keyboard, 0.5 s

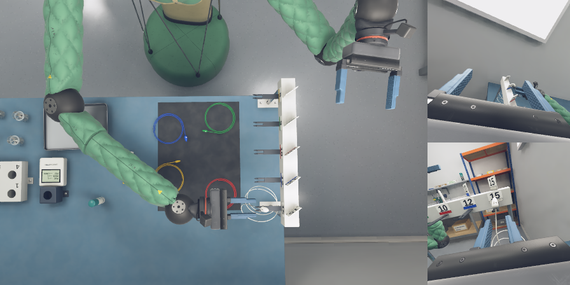R 113 895 -134, 100 0 1, 1 0 -100, 30. L 342 676 136, -10 7 -99, -99 -11 9, 110. Camera 1152, 0 100 6, 100 0 0

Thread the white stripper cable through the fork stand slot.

R> a33 f1 z41
